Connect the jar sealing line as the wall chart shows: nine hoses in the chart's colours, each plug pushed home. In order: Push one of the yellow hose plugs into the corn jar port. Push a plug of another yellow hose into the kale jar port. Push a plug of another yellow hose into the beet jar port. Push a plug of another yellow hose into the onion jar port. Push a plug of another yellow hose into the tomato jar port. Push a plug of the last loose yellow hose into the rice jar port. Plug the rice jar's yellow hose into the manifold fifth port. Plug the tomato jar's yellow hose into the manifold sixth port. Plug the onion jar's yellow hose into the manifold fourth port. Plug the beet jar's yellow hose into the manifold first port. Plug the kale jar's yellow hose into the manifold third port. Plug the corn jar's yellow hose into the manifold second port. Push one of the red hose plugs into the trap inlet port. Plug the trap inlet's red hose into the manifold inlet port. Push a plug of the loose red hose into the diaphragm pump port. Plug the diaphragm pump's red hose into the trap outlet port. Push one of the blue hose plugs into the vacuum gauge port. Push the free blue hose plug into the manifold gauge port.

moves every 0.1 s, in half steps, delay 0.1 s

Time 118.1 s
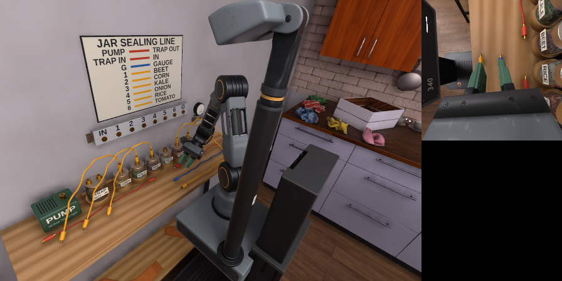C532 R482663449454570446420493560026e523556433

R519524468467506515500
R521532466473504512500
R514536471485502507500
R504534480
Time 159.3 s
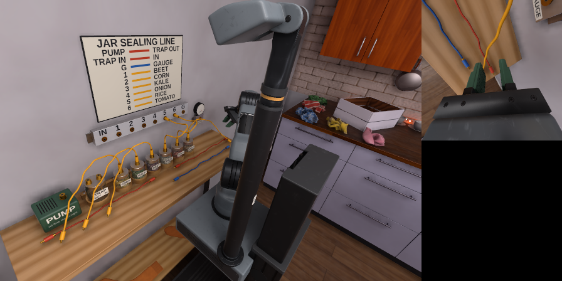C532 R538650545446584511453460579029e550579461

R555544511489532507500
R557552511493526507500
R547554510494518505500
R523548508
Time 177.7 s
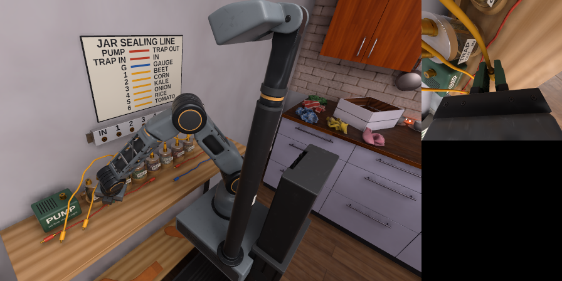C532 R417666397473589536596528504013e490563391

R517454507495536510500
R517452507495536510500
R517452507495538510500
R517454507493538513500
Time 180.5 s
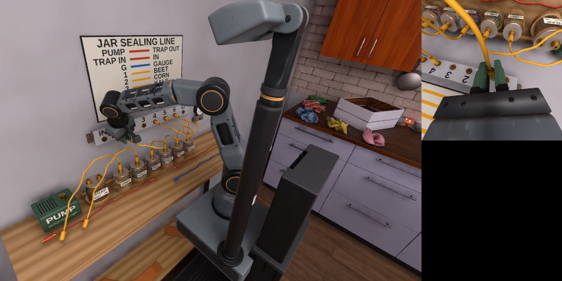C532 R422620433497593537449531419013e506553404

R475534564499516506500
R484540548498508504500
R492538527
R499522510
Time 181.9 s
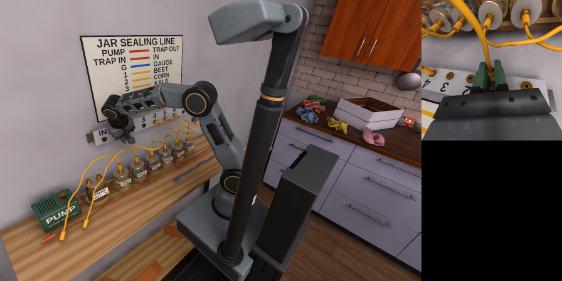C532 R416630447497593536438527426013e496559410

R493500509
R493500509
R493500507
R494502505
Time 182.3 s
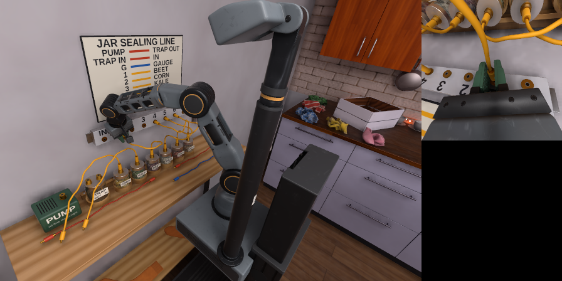C532 R414630449497593536438526427013e495560411

R495502506
R493502507
R491502507
R493502507
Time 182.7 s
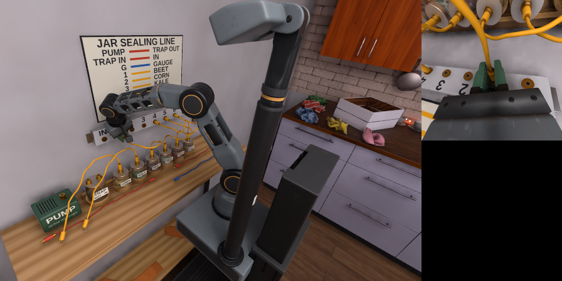C532 R414630449497593536438527427013e494561411

R493502507
R491502509
R487502511
R485502513
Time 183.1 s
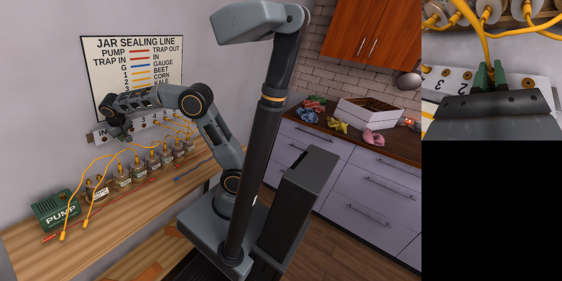C532 R413630450498593536438527426013e493561412

R481502516
R483502514
R498502502
hold
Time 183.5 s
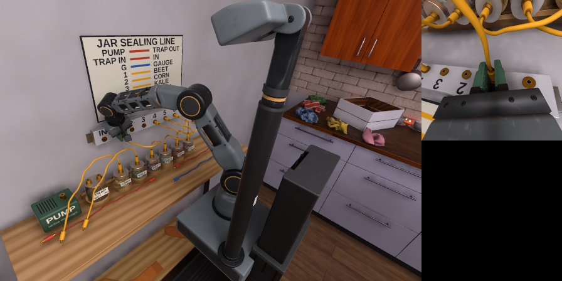C532 R412630451498593535438527427013e492562412

R498502502500500500500
hold
hold
hold
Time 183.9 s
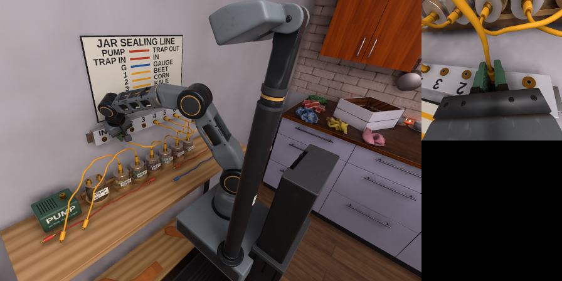C532 R412630451498593536438527427013e492562412

R500500502
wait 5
R500500500
hold
R500500500500500500516
hold
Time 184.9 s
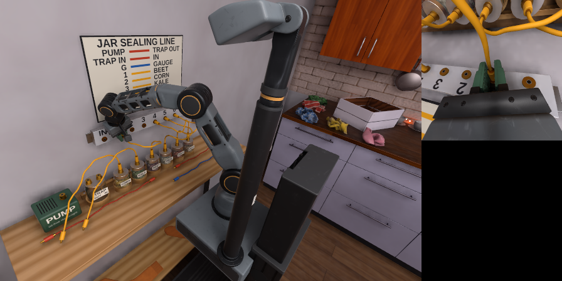C532 R412630451498593536438527427013e493561412

hold
hold
hold
hold
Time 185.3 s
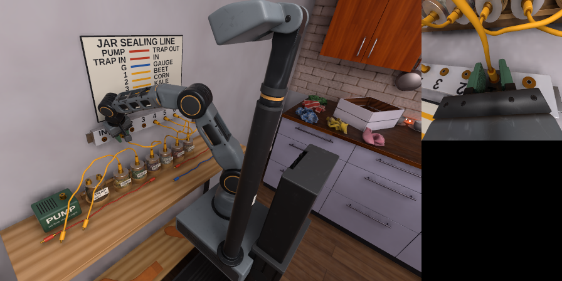C532 R412630451498593536438527427029e493561412

R500498500
R505482488
R512464471
R523460442502494498500
R531466419501484494500
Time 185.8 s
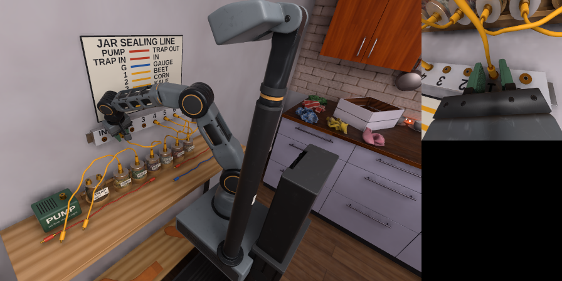C532 R413626448498593536438527426029e495560410

R531478415503476490500
R528488425503470486500
R524494432503466484500
R524496434503466484500
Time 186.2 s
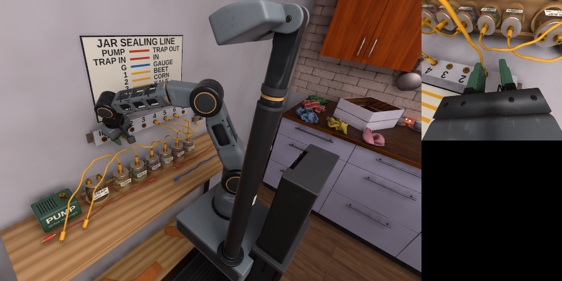C532 R419621431498593538452532418029e503555404

R522496434503466484500
R523498436502464482500
R523498436504464482500
R523498436505466484500
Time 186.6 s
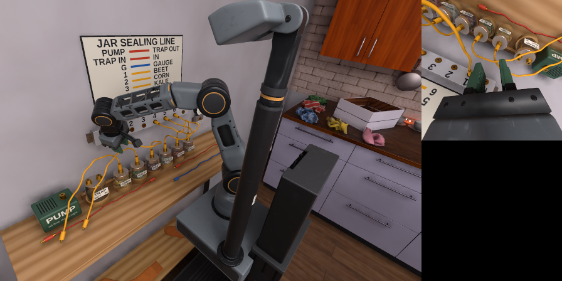C532 R424620417499592539480538410029e507553399

R523498436503466484500
R523498436503466484500
R518502434505466484500
R514506435505466484500
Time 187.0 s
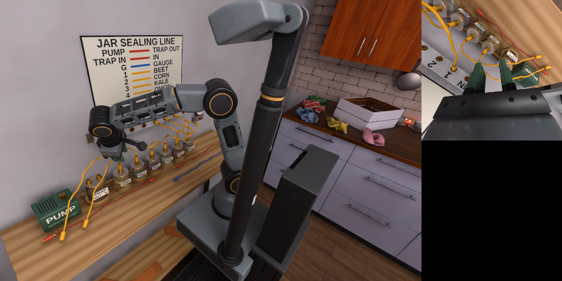C532 R429620403499591542508542410029e510552395

R507514437503466484500
R499522438503466484500
R487530443505466484500
R478538450507466483500
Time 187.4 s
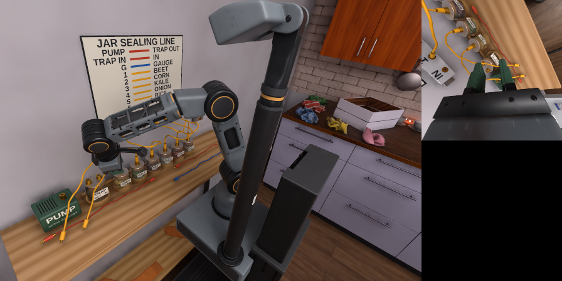C532 R431622389499589545536542417029e508553391

R470544460505466484500
R463548471505466484500
R458548480505466484500
R456550484505466484500
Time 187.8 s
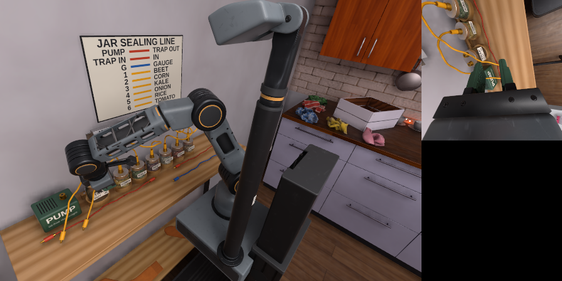C532 R425631380499588548561539431029e499558385

R457550486507468483500
R457550488507466483500
R455550488507466485500
R455550488507466485500
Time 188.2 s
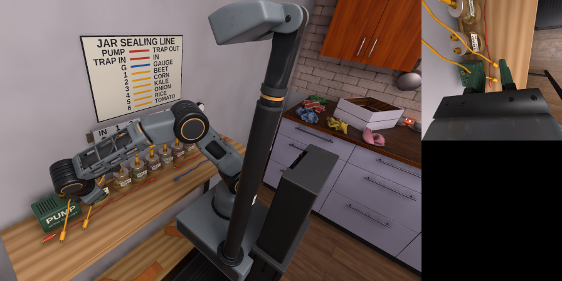C532 R415642376498586552581532451029e489566381

R453552486507468483500
R451558486507468483500
R451564490505474488500
R453568492503482494500
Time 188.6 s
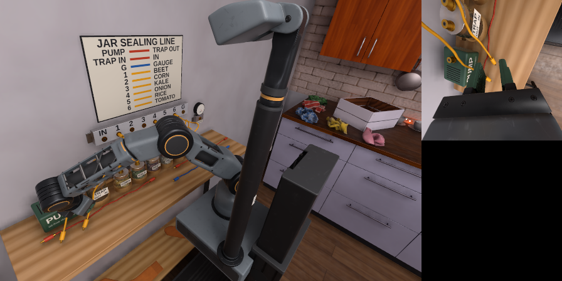C532 R405654374496583555594522474029e479578376

R466558501502490498500
R481546508
R493524509
hold
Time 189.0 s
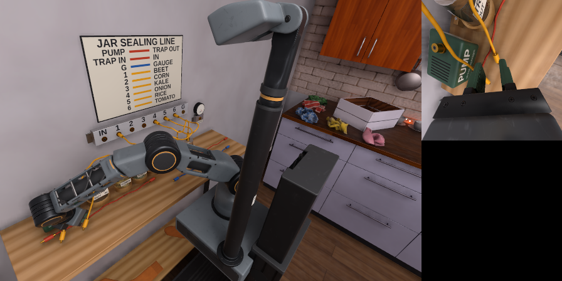C532 R398666373494583556597519483029e472589375

hold
hold
R503514506502492500500
R505528512504484500500
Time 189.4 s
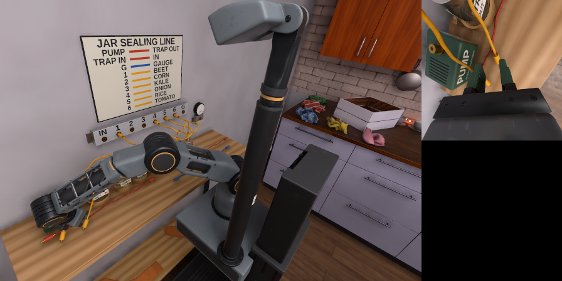C532 R397668374493583556597520483029e471589375

R505536514504476498500
R503538516504474498500
R502542518504482500500
R500542518502490500500
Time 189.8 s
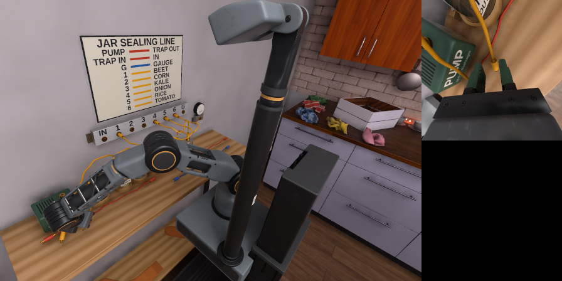C532 R398676377485581557598518500029e472588375

R497534514
R497524510
R499512506
hold
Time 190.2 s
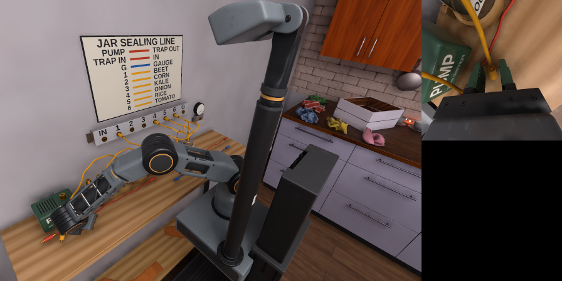C532 R398683380483581557598518503029e470591376

hold
hold
R500500500500500500471
hold
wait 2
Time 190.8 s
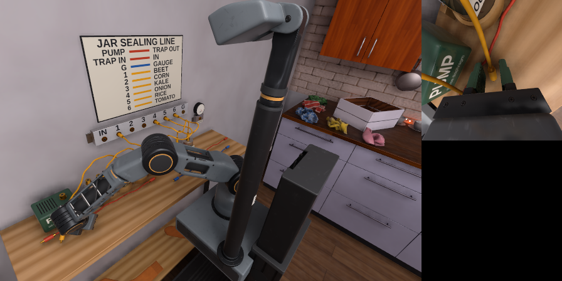C532 R398683380483581557598518503027e470591376

hold
hold
R502486500
R506462501
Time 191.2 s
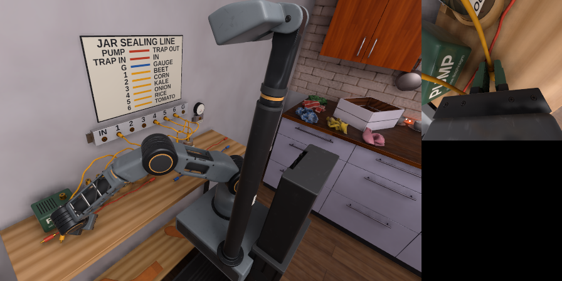C532 R398683380483581557598518503013e470591376

R513438513498506502500
R521424532496516504500
R524426546493526507500
R524438544489532509500
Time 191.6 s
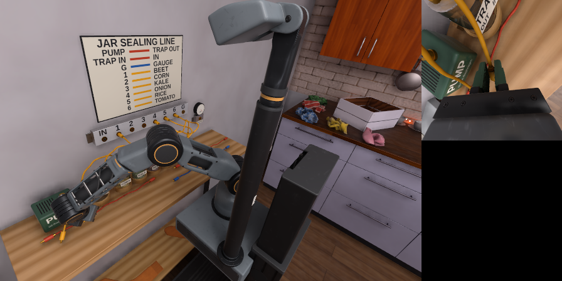C532 R400671383485581556598520498013e474582379

R522446540489534509500
R519450538489536509500
R519454538489536509500
R519456538489536509500
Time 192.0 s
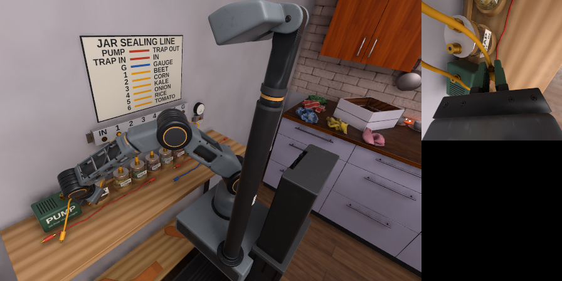C532 R405658392492585552592526472013e480573385

R519456538489536509500
R519454538489536511500
R519454538491536511500
R517454537491534511500
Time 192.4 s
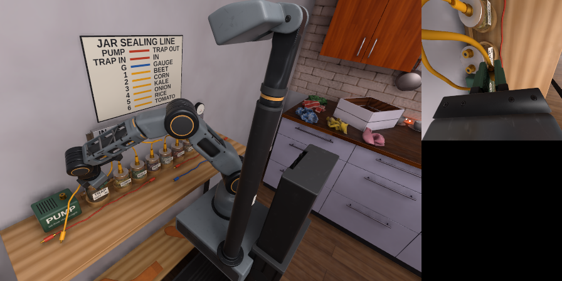C532 R409649400499589546579529446013e485567391

R517454537491534511500
R519454536491536511500
R519454538489536511500
R518456541489536509500
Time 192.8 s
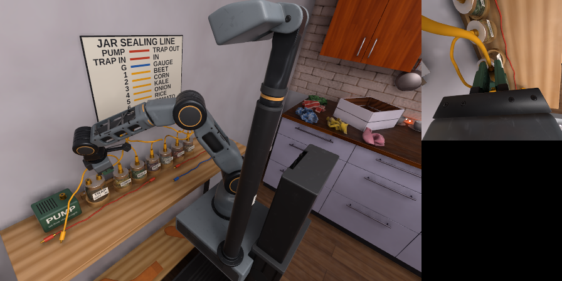C532 R413639408502592540559531425013e490562396

R518458541491534509500
R520460542491536511500
R522464544491536513500
R522466546491534511500
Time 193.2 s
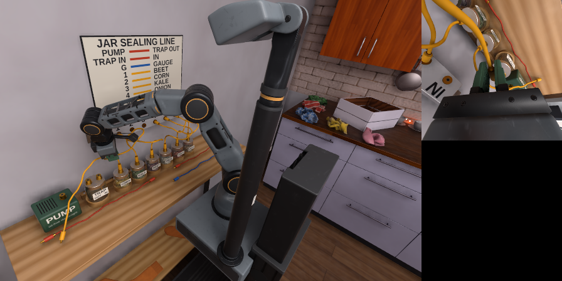C532 R417630417505595531535528410013e496558401

R522470548493534511500
R522474550493536511500
R523478552491536511500
R523482554491536511500
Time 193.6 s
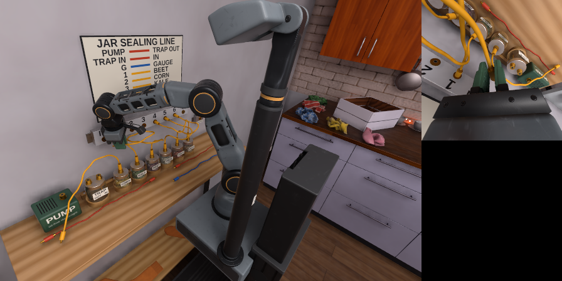C532 R422623427504597524507524403013e502555404

R525488556491536511500
R525490556493536513500
R525494556493536513500
R523496556493534513500
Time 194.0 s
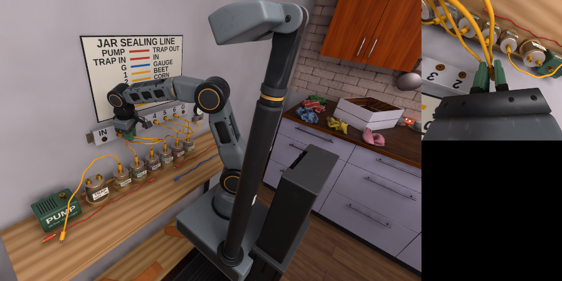C532 R427620439501598517479517404013e507553408

R523498556493534513500
R525500556491536511500
R525502562491536511500
R526504572493534513500
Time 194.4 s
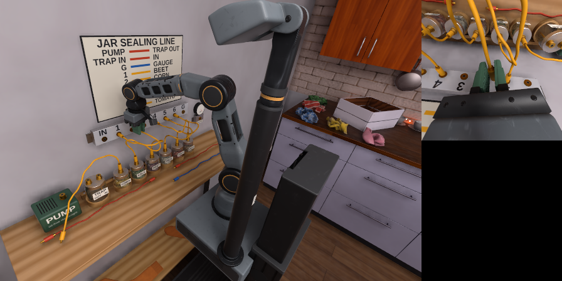C532 R432620451496599512453508412013e510552412

R527514576495528510500
R524526574497518506500
R513536559
R501540534
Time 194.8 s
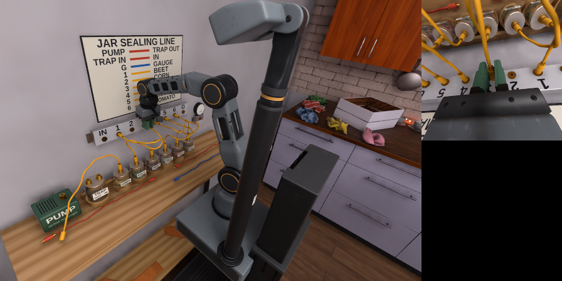C532 R438623467491599508436500424013e511553417

R495532512502500500500
R496516502
hold
hold
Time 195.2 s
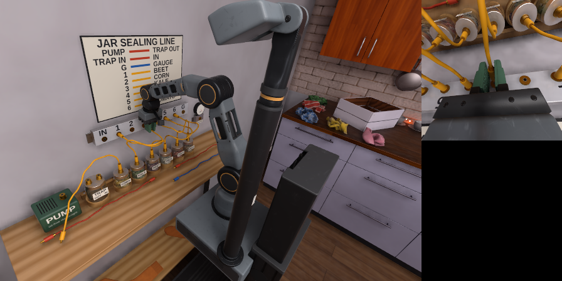C532 R438629471491599509435500424013e509555420

hold
R498500502
R495500506498500500500
R493500507
R493498507
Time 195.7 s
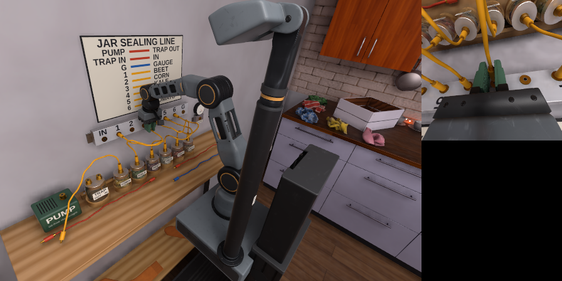C532 R437629472490599508435500424013e508555420

R493500507
R491500509
R493500507
R494498505
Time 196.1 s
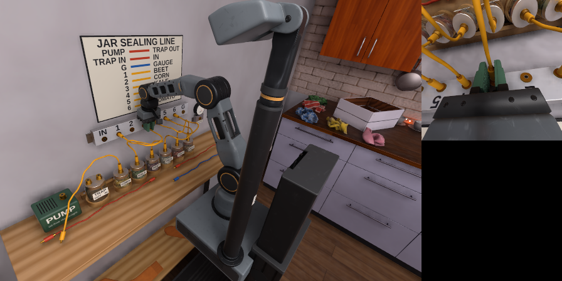C532 R435629473491599507435500424013e506556422

R495498506
R493500507
R493500507
R491500507
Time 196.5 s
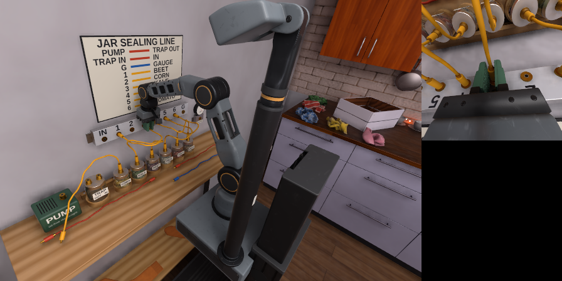C532 R435629474491599507435500424013e506557422

R491498507
R491500509
R489500511
R485500513
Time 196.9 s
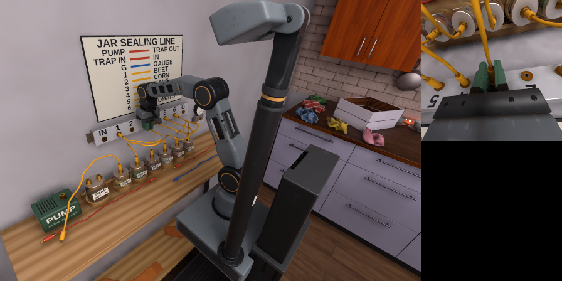C532 R434629474491599507435500424013e505558423

R483500515
R481500516
R481500516
R496502504500500500500
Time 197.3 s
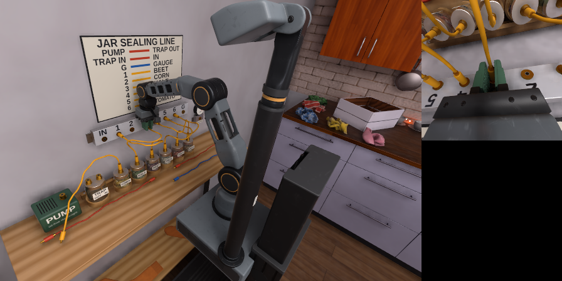C532 R433629475492600506435500424013e503559424

R496502504502500502500
hold
hold
hold
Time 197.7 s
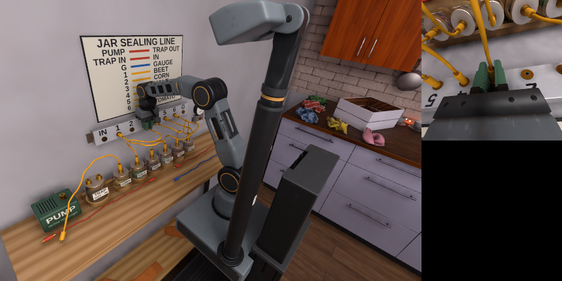C532 R433629475492599506435500424013e504558424

hold
R498502502500500500500
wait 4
R500500500
hold
hold
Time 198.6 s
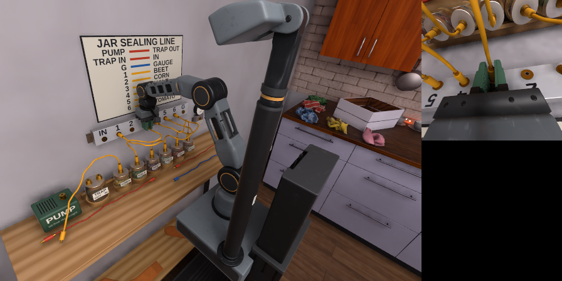C532 R433629475492600506435500424013e504558424

hold
R500500500500500500517
hold
hold
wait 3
